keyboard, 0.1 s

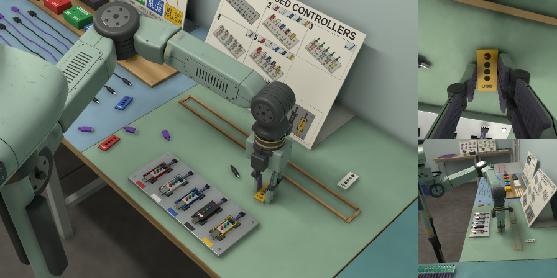R 123 985 868, 0 100 0, 82 0 -57, 24. Base. Camera 1006, 0 69 72, 100 0 0

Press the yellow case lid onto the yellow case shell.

> x10
